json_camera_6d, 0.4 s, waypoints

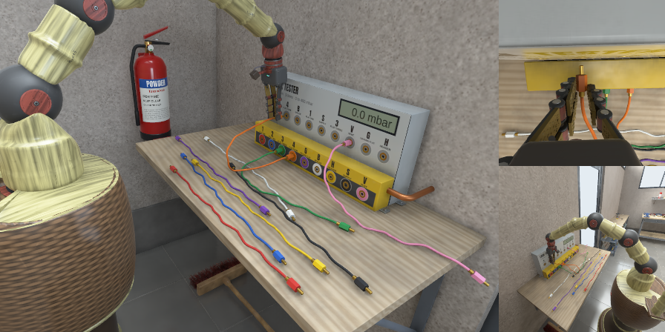R 97 -193 1267, 8 86 51, 58 37 -73, 16. Base. Camera 527, 4 -90 -43
{"arm": {"position": [0.097, -0.193, 1.267], "rotation": [0.814, -0.348, 0.466, 0.576, 0.374, -0.727], "gripper": 0.016}, "base": [0.000, 0.000, 0.000]}

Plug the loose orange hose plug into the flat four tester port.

{"arm": {"position": [0.101, -0.193, 1.270], "rotation": [0.809, -0.348, 0.474, 0.583, 0.371, -0.723], "gripper": 0.000}, "base": [0.000, 0.000, 0.000]}
